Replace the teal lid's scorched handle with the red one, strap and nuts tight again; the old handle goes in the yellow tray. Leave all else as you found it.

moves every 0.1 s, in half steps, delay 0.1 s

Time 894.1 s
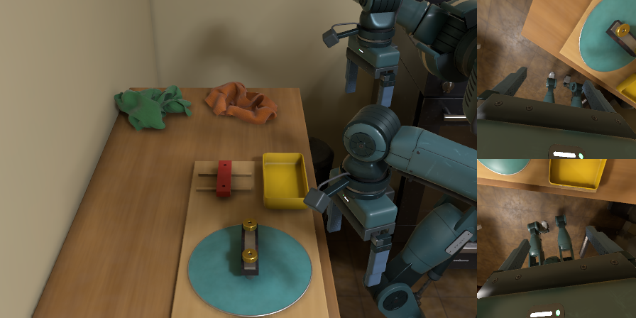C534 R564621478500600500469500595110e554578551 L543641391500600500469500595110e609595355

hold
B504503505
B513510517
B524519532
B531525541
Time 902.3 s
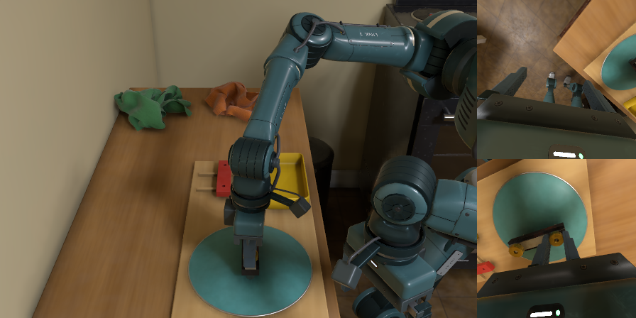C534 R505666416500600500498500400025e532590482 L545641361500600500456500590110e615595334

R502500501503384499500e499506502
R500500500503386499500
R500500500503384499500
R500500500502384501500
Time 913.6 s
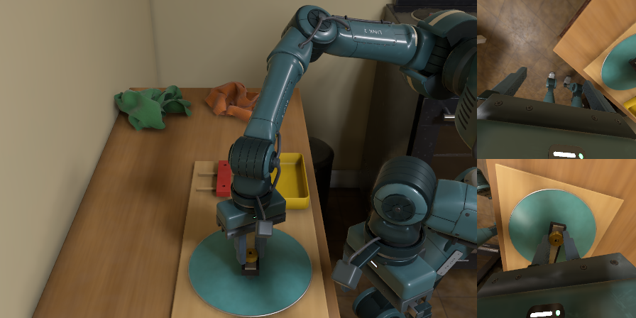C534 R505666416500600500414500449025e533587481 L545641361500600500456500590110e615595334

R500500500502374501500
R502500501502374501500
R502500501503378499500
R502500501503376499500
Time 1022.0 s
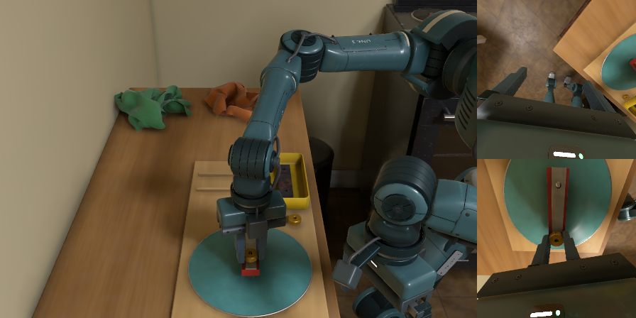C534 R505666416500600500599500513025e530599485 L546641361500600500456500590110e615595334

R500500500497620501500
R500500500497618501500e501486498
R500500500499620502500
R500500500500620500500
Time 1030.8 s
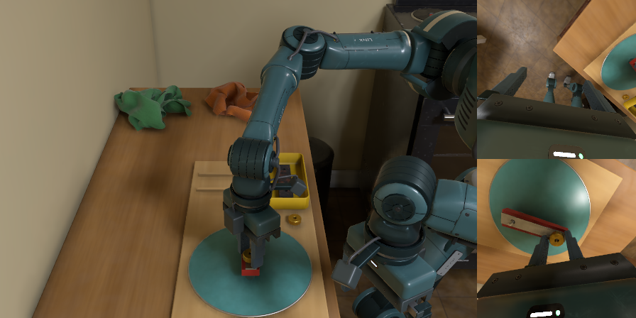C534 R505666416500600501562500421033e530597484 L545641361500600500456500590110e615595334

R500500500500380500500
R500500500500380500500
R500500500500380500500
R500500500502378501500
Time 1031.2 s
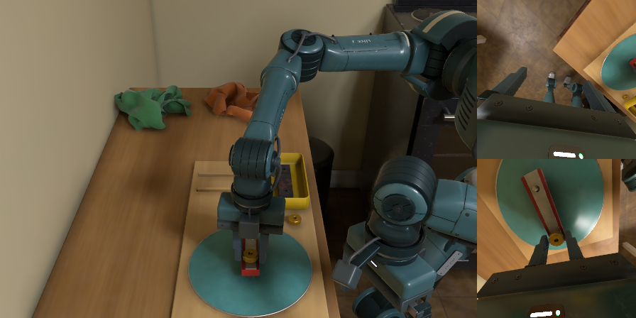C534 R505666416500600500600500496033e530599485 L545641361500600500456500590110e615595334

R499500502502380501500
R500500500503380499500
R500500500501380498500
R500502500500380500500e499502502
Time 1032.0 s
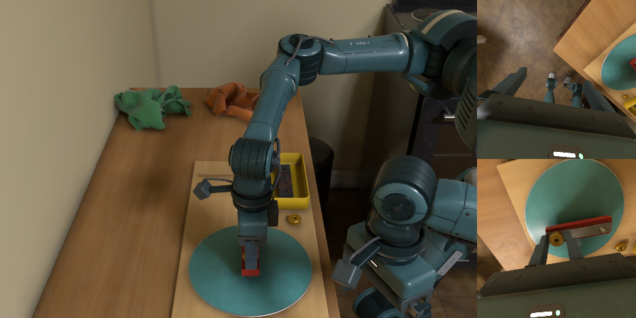C534 R505666416500600500488500599033e530601486 L545641361500600500456500590110e615595334

R500500500500428500500
R500500500500472500500
hold
R500500500500508500500
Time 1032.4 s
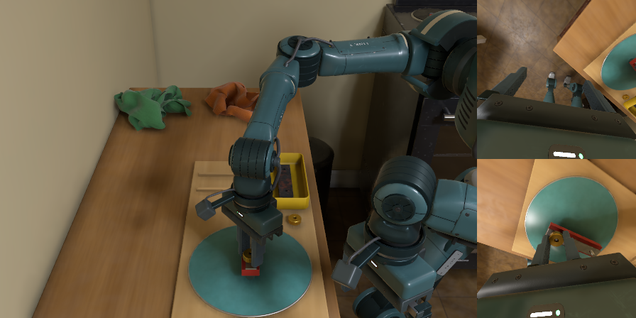C534 R505666416500600499438501579026e529602486 L545641361500600500456500590110e615595334

R500500500500548500500
R500500500500592500500
R500500500500616500500e501488494
R500500500500620500500
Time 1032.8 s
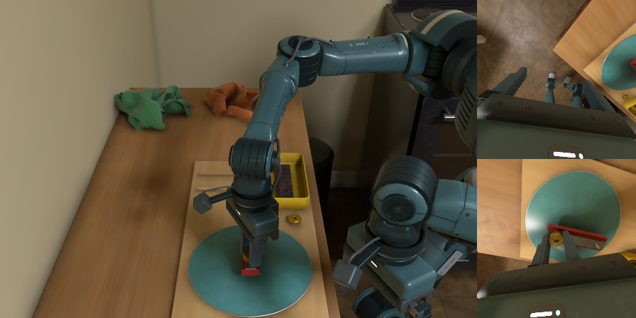C534 R505666416500600500467500594026e529602486 L545641361500600500456500590110e615595334

R500500500498620499500
R500500500498622499500
R500500500498622499500
R500500500497622501500
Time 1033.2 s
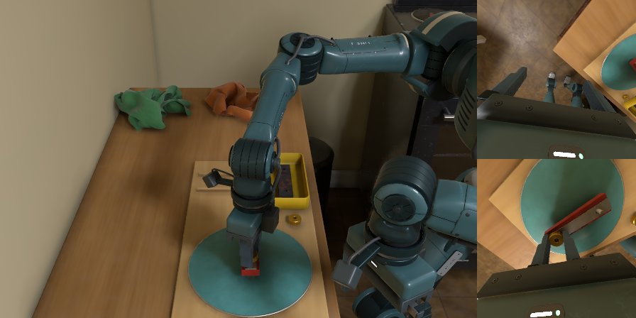C534 R505666416500600500549500587026e530600485 L545641361500600500456500590110e615596334

R500500500499622502500
R500498500499622502500
R500498500499622502500
R500498500499620502500e501488498
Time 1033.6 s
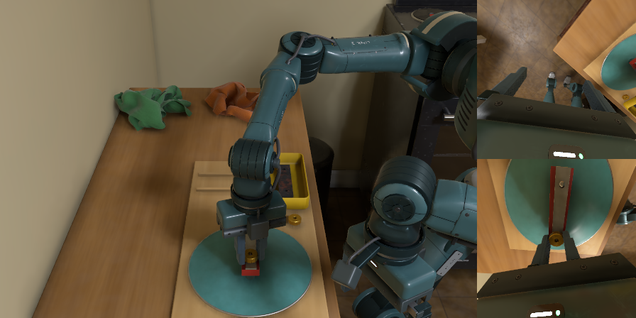C534 R505666416500600500598500518026e530600485 L545641361500600500456500590110e615596334

R500498500499622502500
R500500500499622502500
R500498500499620502500
R500498500499620502500
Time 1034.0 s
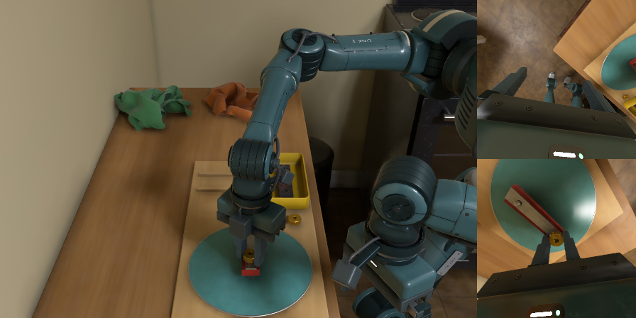C534 R505666416500600500578500437026e530598485 L545641361500600500456500590110e615595334

R500498500499620502500e502486497
R500498500499620502500
R500498500497622501500
R500500500497616501500
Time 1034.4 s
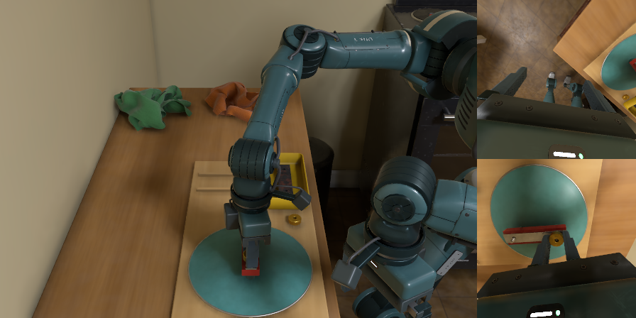C534 R505666416500600501503501400026e530596484 L545641361500600500456500590110e615595334

R500500500498586499500
R500502500498552499500
R500502500500534500500
R500502500500530500500
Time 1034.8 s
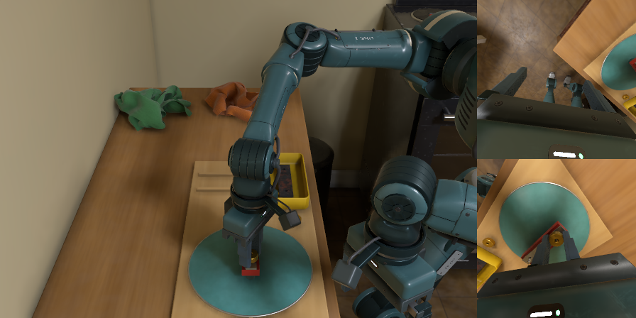C534 R505666416500600500444500417026e531595484 L545641361500600500456500590110e615595334

R500502500500528500500
R500502500499528502500
R500502500499530502500
R500502500500530500500
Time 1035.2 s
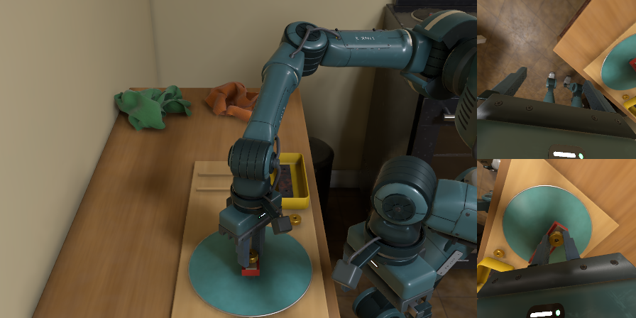C534 R505666416500600500429500430026e531595484 L546641361500600500456500590110e615595334

R500502500498530499500
R500502500498528499500
R500502500500522500500
R500502500500516500500
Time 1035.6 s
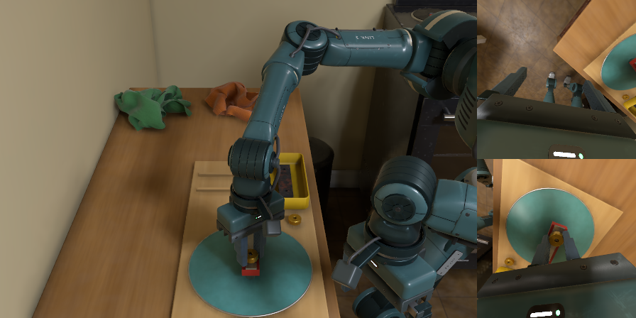C534 R505666416501600500416500446026e531594484 L546641361500600500456500590110e615595334

R500500500500496500500
hold
hold
hold
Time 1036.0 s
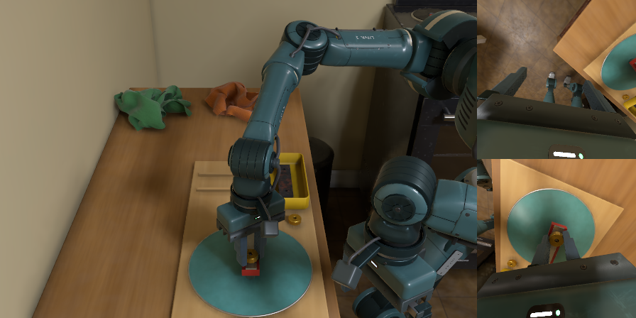C534 R505666416500600500414500448026e531594484 L545641361500600500456500590110e615595334

hold
R500502500500506500500
R500502500500514500500
R500502500500514500500
hold
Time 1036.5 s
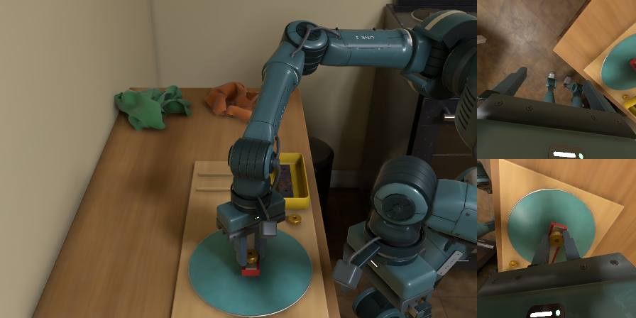C534 R505666416500600500412500452026e531594484 L546641361500600500456500590110e615595334

hold
R500502500500514500500
R500504500500524500500
R499504502500520500500
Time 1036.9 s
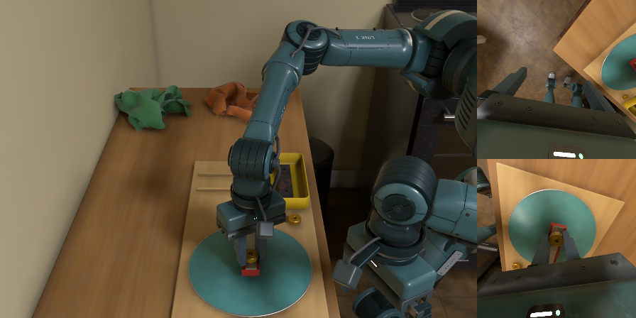C534 R505666416500600500409500459026e531594484 L546641361500600500456500590110e615595334

hold
hold
R500504500500510500500
R500504500500520500500
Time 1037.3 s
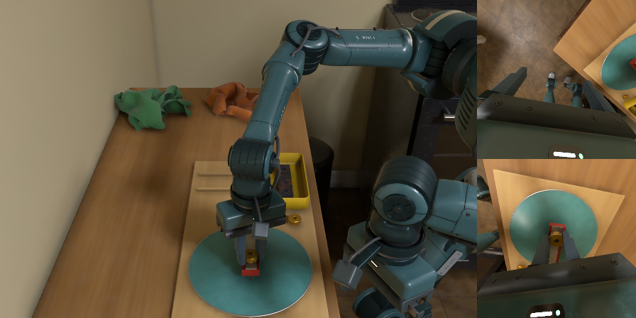C534 R505666416501600500406501465025e531594483 L546641361500600500456500590110e615595334

R500504500500524500500
R500504500500524500500
R500500500500500500500
hold
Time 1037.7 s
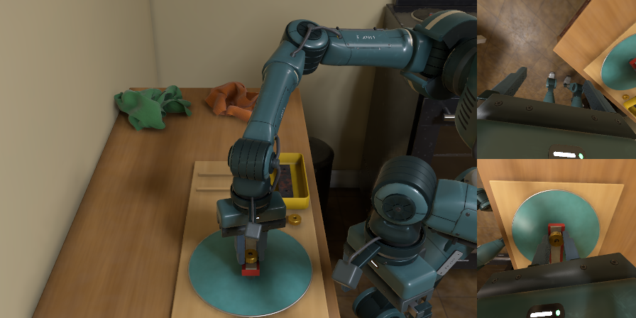C534 R505667416500600500402501478025e531594483 L546641361500600500456500590110e615595334

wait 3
R500500500500500500500
R500502500500506500500
R500502500499514502500
hold
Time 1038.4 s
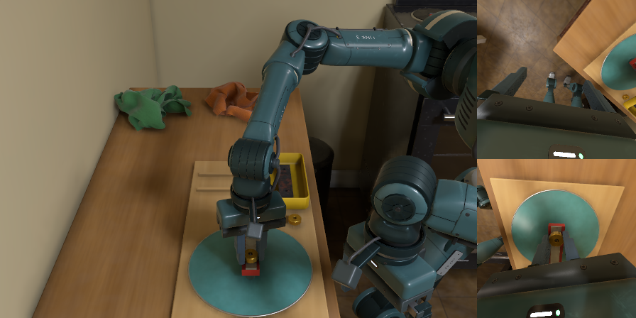C534 R505667416501600500403501475025e531594483 L545641361500600500456500590110e615595334

hold
R500502500500504500500
hold
hold
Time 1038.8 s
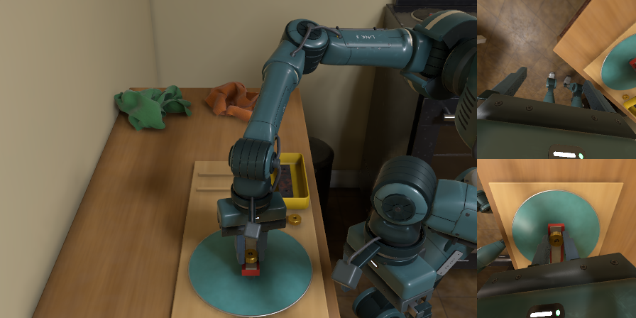C534 R505667416500600500402500480025e531594484 L546641361500600500456500590110e615595334

R500502500500502500513
hold
hold
hold
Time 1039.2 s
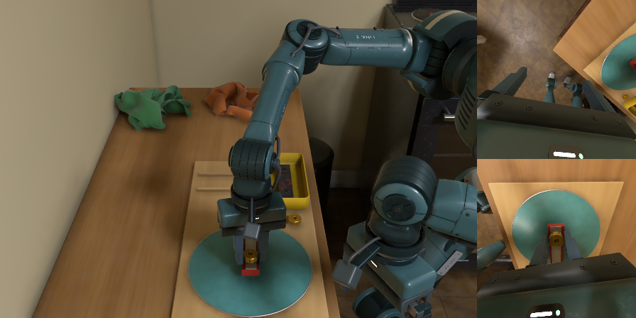C534 R505667416500600500402500481035e531594484 L545641361500600500456500590110e615595334

hold
hold
R500480500500496500500
R502460504500486500500
R511456521500452500500
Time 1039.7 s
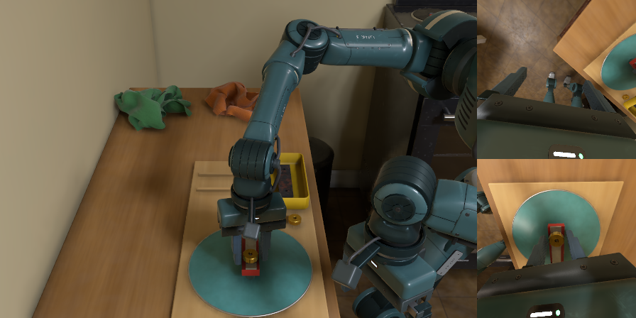C534 R505666416500600500402500480038e531593484 L545641361500600500456500590110e615595334

R522468540500420500500
R531488552500404500500
R534500559503398499500
R536510560503398499500
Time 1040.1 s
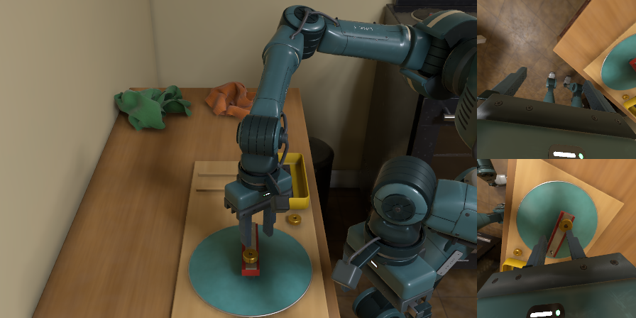C534 R509659423500600499422499437038e530589493 L545641361500600500456500590110e615595334

R536512560501398498500
R536512560501400498500
R537510561500398500500e504504566
R536512560500398500500e507500561
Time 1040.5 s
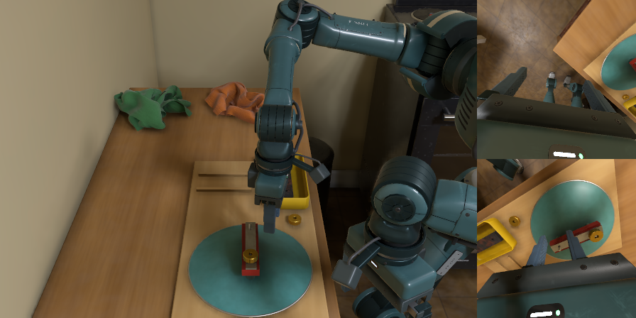C534 R516661435500600500484500401038e529590507 L545641361500600500456500590110e615595334

R536514560500398500503
R536518560501398498500
R534522559503398499500
R532532555503398499500
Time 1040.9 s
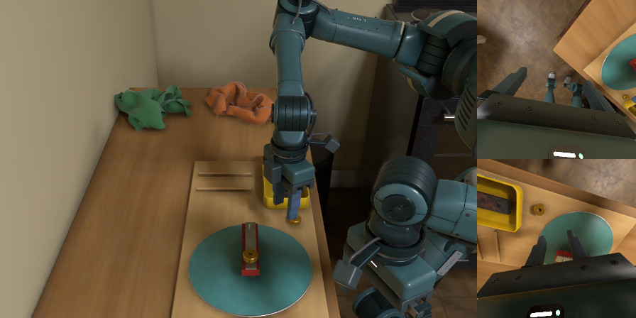C534 R524664448500600499553500415041e531592520 L545641361500600500456500590110e615595334

R528540546500402500500
R519542531500418500500e506516525
R509538515500438500500
R503524507501466498500
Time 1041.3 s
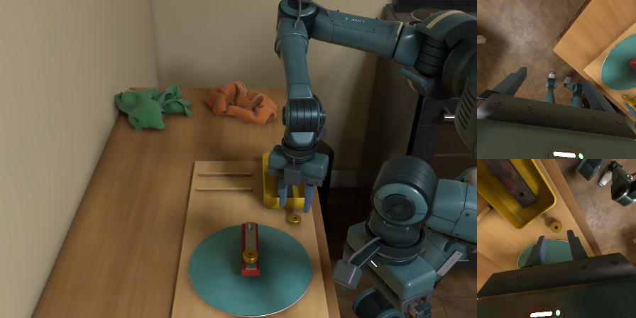C534 R529671457500600500595500467041e533596529 L545641361500600500456500590110e615595334

R501510503501488498500
hold
hold
R500514500500500500497
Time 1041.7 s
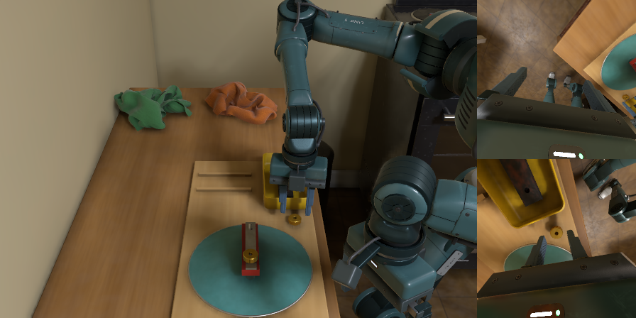C534 R530674458500600500598500483041e533597529 L546641361500600500456500590110e615595334

R500530500
R502538501
R502532501
R500520500
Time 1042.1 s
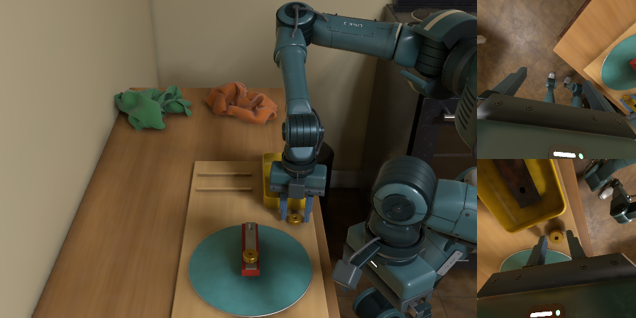C534 R530680458500600500598500483038e532599528 L545641361500600500456500590110e615595334

R500510500
R500504500
hold
hold
R500500500499500502482
